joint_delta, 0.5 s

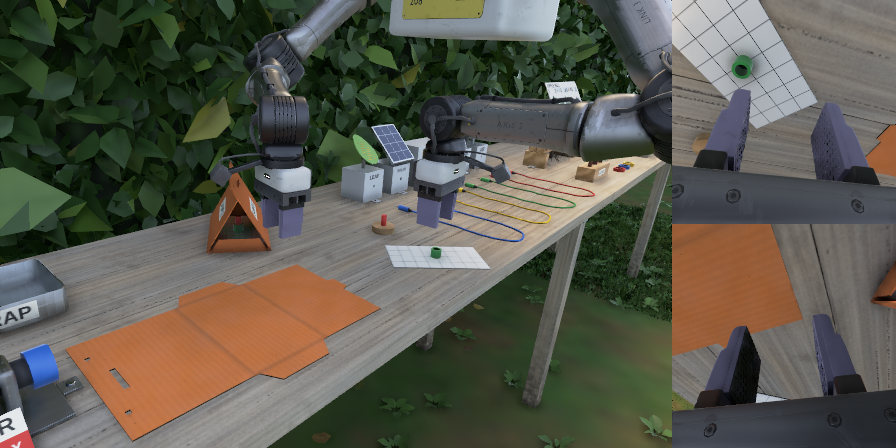R joints 51 3 -82 71 52 -83 67, 481 60 93, 0 -1 -100, 0 -100 1, 44. L joints 27 48 -82 131 33 -87 8, 229 174 102, 0 0 -100, 96 27 0, 50. Torso joints 504. Base. Camera 857 694 377, -57 -74 -35, -80 60 5

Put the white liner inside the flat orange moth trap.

R479432490391479547479500 L482466426487426509408500 B500500500
